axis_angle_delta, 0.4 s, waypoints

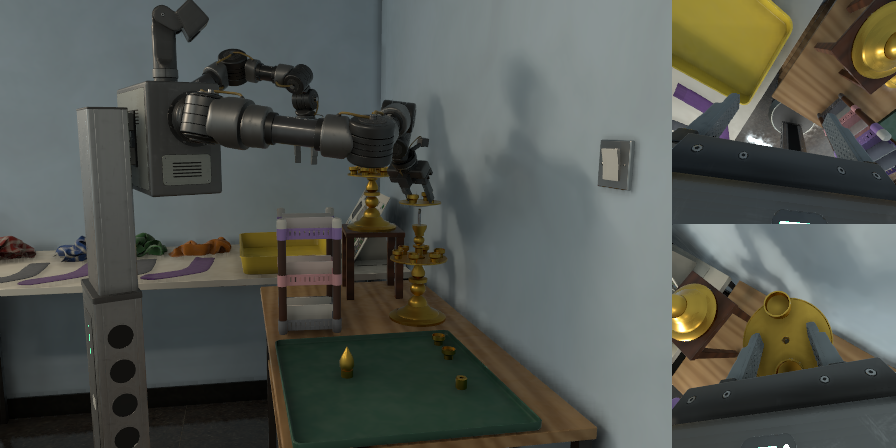R 676 -280 357, 59 24 -77, 38 -92 0, 58. L 588 244 438, 0 0 -100, 0 -100 0, 110. Base. Camera -354 -1553 545, 50 85 -16, 86 -51 0

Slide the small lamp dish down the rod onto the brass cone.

right position: -0.2 0.1 -1.3; rotation: 0.40 -0.91 -0.08 0.2; gripper: 6.2
left position: -0.1 0.0 0.0
base: 0.0 0.0 0.0
